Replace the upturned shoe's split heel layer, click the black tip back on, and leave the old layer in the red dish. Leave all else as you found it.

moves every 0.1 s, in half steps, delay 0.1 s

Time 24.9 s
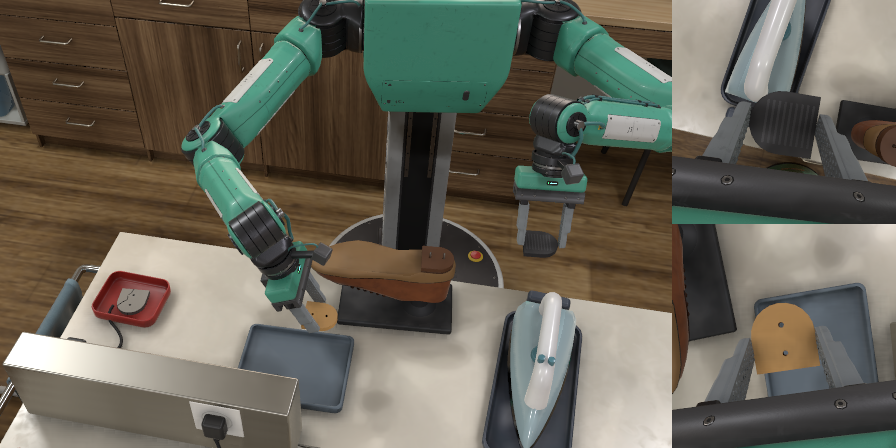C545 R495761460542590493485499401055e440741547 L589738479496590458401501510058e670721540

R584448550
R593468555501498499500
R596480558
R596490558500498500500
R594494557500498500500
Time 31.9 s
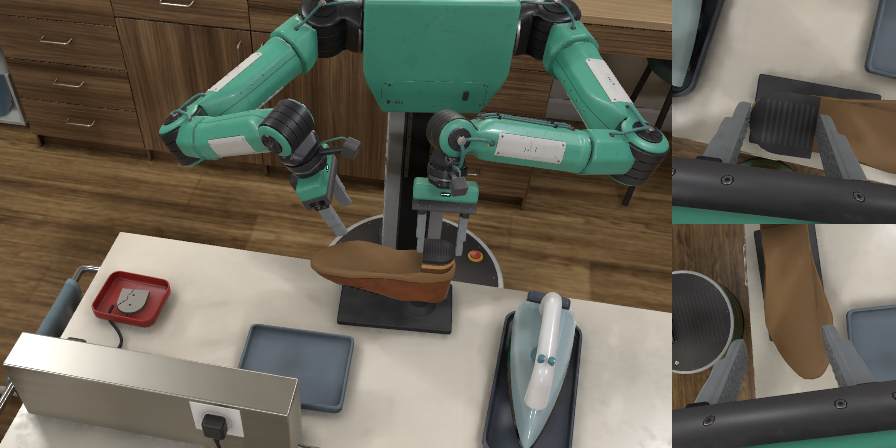C545 R505740496544590495490500401067e427740556 L547751487496591458401500510058e639726528

L503516503
L503522503
L503526503
L501530501
hold
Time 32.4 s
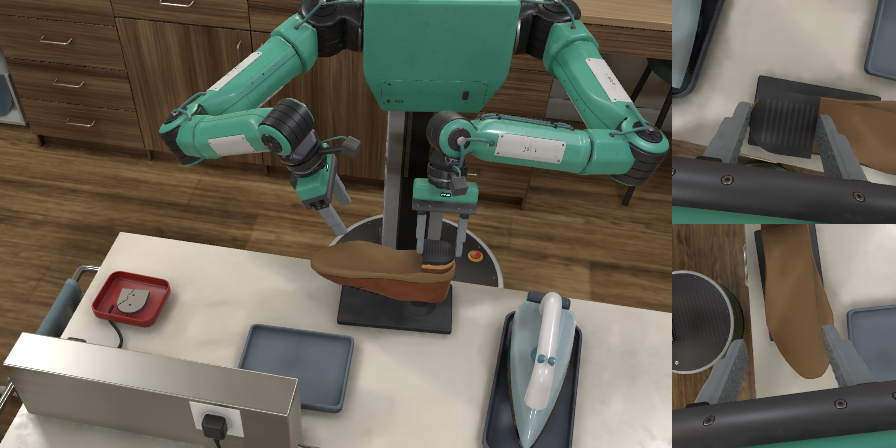C545 R505740496544590495490499401067e427740556 L547752487496590456401500510058e639727528

hold
L503514503
L503502503
L503498503
L503496503
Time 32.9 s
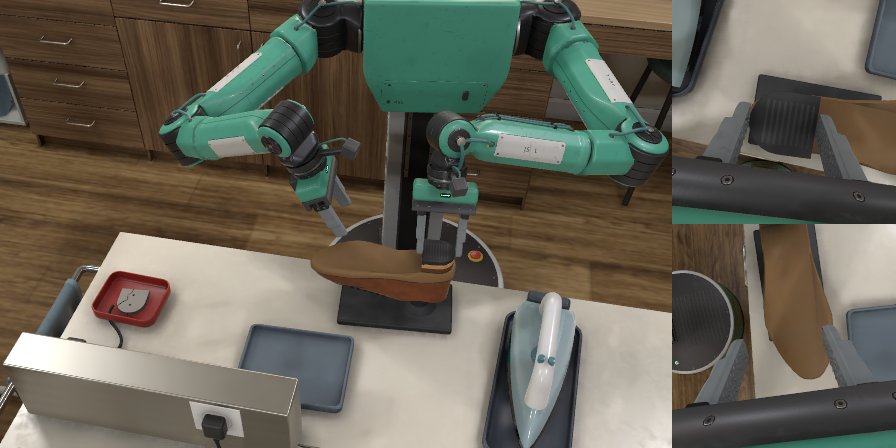C545 R505740496544590495490500401067e427740556 L547752487496591458401500510058e639727528

hold
hold
hold
L503496503500500500512
hold
hold
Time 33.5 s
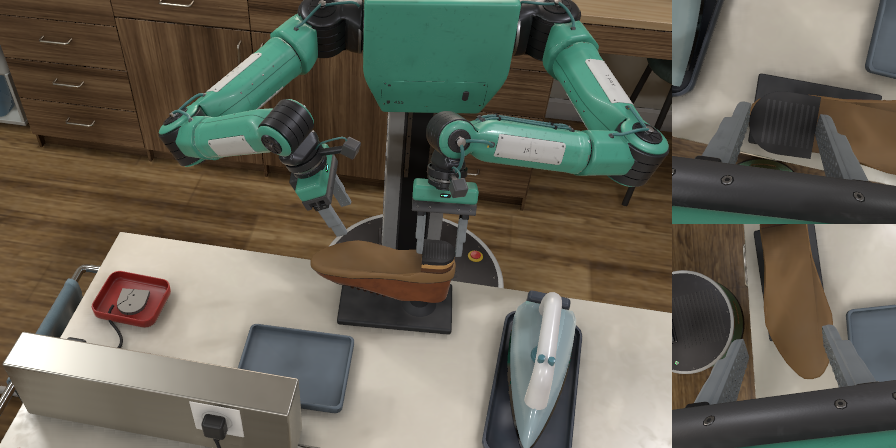C545 R505740496544590495490500401067e427740556 L547752487496591458400500510068e639727528

L501498501
L501494501
L505474507
L510450516500500500515
L521432534e517456502
